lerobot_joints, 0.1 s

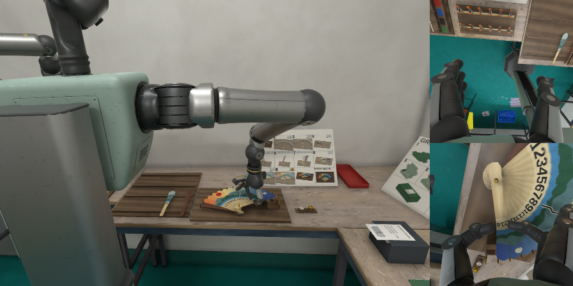R joints 78 80 -109 110 -58 -12 87, 382 -444 44, 4 3 -100, 87 48 5, 20, tips 0 -20 129, 23 101 131, 0 18 131, -23 103 129. L joints 161 55 -143 119 -84 36 -132, 418 358 416, -1 0 -100, 0 -100 0, 126, tips 0 76 145, 23 -74 147, 0 -74 147, -23 -74 147. Torso joints 821. Base. Camera -510 -392 632, 94 11 -33, 10 -99 -5
{"right_j1.pos": 77.7, "right_j2.pos": 80.4, "right_j3.pos": -109.3, "right_j4.pos": 109.7, "right_j5.pos": -57.5, "right_j6.pos": -11.9, "right_j7.pos": 87.0, "right_grip.pos": 15, "right_thumb_x.pos": 0.0, "right_thumb_y.pos": -19.6, "right_thumb_z.pos": 128.6, "right_index_x.pos": 23.0, "right_index_y.pos": 100.6, "right_index_z.pos": 131.0, "right_middle_x.pos": 0.0, "right_middle_y.pos": 17.6, "right_middle_z.pos": 131.0, "right_ring_x.pos": -23.0, "right_ring_y.pos": 103.1, "right_ring_z.pos": 128.6, "left_j1.pos": 160.9, "left_j2.pos": 54.6, "left_j3.pos": -143.1, "left_j4.pos": 118.9, "left_j5.pos": -83.8, "left_j6.pos": 35.5, "left_j7.pos": -132.0, "left_grip.pos": 100, "left_thumb_x.pos": 0.0, "left_thumb_y.pos": 75.7, "left_thumb_z.pos": 144.9, "left_index_x.pos": 23.0, "left_index_y.pos": -74.1, "left_index_z.pos": 146.5, "left_middle_x.pos": 0.0, "left_middle_y.pos": -74.1, "left_middle_z.pos": 146.5, "left_ring_x.pos": -23.0, "left_ring_y.pos": -74.1, "left_ring_z.pos": 146.5, "t1.pos": 820.9, "forward.pos": 0.0, "left.pos": 0.0, "turn_left.pos": 0.0}

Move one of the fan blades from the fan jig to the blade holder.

{"right_j1.pos": 77.1, "right_j2.pos": 80.2, "right_j3.pos": -109.5, "right_j4.pos": 109.3, "right_j5.pos": -56.8, "right_j6.pos": -12.1, "right_j7.pos": 87.1, "right_grip.pos": 15, "right_thumb_x.pos": 0.0, "right_thumb_y.pos": -20.0, "right_thumb_z.pos": 128.7, "right_index_x.pos": 23.0, "right_index_y.pos": 103.9, "right_index_z.pos": 127.7, "right_middle_x.pos": 0.0, "right_middle_y.pos": 17.4, "right_middle_z.pos": 130.9, "right_ring_x.pos": -23.0, "right_ring_y.pos": 103.1, "right_ring_z.pos": 129.2, "left_j1.pos": 160.9, "left_j2.pos": 54.6, "left_j3.pos": -143.1, "left_j4.pos": 118.9, "left_j5.pos": -83.8, "left_j6.pos": 35.5, "left_j7.pos": -132.0, "left_grip.pos": 100, "left_thumb_x.pos": 0.0, "left_thumb_y.pos": 75.8, "left_thumb_z.pos": 144.9, "left_index_x.pos": 23.0, "left_index_y.pos": -74.1, "left_index_z.pos": 146.5, "left_middle_x.pos": 0.0, "left_middle_y.pos": -74.1, "left_middle_z.pos": 146.5, "left_ring_x.pos": -23.0, "left_ring_y.pos": -74.1, "left_ring_z.pos": 146.5, "t1.pos": 820.9, "forward.pos": 0.1, "left.pos": 0.0, "turn_left.pos": 0.0}
